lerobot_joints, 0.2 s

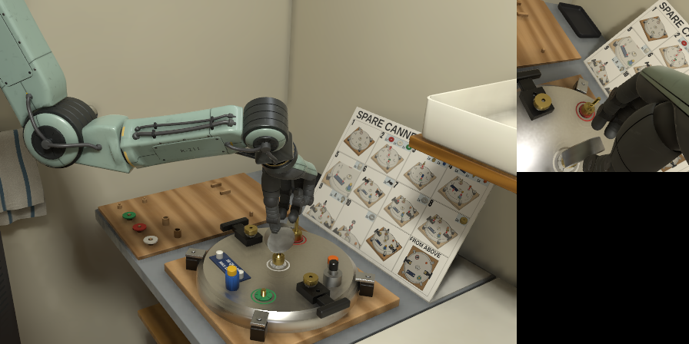R joints 89 17 86 34 -89 -66, 207 -518 162, 0 1 -100, 94 -33 -1, 33, tips 20 30 149, 31 82 150, 8 82 150, -14 50 75. Torso joints 816. Base. Camera -764 -606 696, 90 13 -41, 15 -99 3
{"j1.pos": 89.3, "j2.pos": 17.1, "j3.pos": 85.8, "j4.pos": 34.2, "j5.pos": -88.9, "j6.pos": -66.2, "grip.pos": 28, "thumb_x.pos": 19.9, "thumb_y.pos": 30.2, "thumb_z.pos": 148.7, "index_x.pos": 30.9, "index_y.pos": 81.7, "index_z.pos": 150.1, "middle_x.pos": 8.1, "middle_y.pos": 82.0, "middle_z.pos": 149.7, "ring_x.pos": -14.1, "ring_y.pos": 50.4, "ring_z.pos": 74.9, "t1.pos": 815.8, "forward.pos": 0.0, "left.pos": 0.0, "turn_left.pos": 0.0}

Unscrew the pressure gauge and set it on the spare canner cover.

{"j1.pos": 87.5, "j2.pos": 11.2, "j3.pos": 93.9, "j4.pos": 27.2, "j5.pos": -79.6, "j6.pos": -47.5, "grip.pos": 29, "thumb_x.pos": 20.0, "thumb_y.pos": 29.8, "thumb_z.pos": 148.8, "index_x.pos": 30.9, "index_y.pos": 81.7, "index_z.pos": 150.2, "middle_x.pos": 8.0, "middle_y.pos": 82.1, "middle_z.pos": 149.7, "ring_x.pos": -13.2, "ring_y.pos": 49.1, "ring_z.pos": 78.6, "t1.pos": 815.9, "forward.pos": 0.0, "left.pos": 0.0, "turn_left.pos": 0.0}
